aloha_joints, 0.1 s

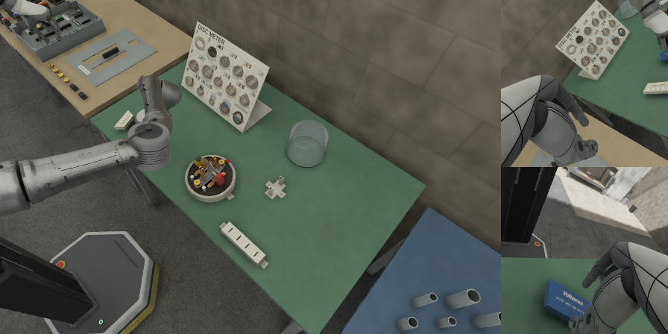R joints 69 27 -79 76 115 -71 -87, 577 -9 67, -1 0 -100, -75 66 1, 29, tips 13 19 134, 17 82 135, 7 47 80, -11 43 71. L joints 68 108 -78 127 94 -35 7, 525 440 314, 0 0 -100, -87 50 0, 12, tips 15 -31 134, 16 -71 135, 7 -47 80, -11 -43 71. Torso joints 867. Base. Camera 286 -822 1044, 39 37 -84, 69 -73 1
[1.184, 1.877, -1.365, 2.221, 1.634, -0.605, 0.117, 0.11, 0.015, -0.031, 0.134, 0.016, -0.071, 0.135, 0.007, -0.047, 0.080, -0.011, -0.043, 0.071, 1.209, 0.477, -1.371, 1.321, 2.005, -1.240, -1.521, 0.28, 0.013, 0.019, 0.134, 0.017, 0.082, 0.135, 0.007, 0.047, 0.080, -0.011, 0.043, 0.071, 0.867, 0.000, 0.000, 0.000]

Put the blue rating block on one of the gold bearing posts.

[1.183, 1.877, -1.366, 2.220, 1.636, -0.604, 0.115, 0.11, 0.015, -0.032, 0.134, 0.016, -0.071, 0.135, 0.007, -0.047, 0.080, -0.011, -0.043, 0.071, 1.205, 0.472, -1.373, 1.317, 1.998, -1.234, -1.519, 0.28, 0.014, 0.020, 0.134, 0.017, 0.081, 0.135, 0.007, 0.047, 0.080, -0.011, 0.044, 0.070, 0.867, 0.000, 0.000, 0.000]
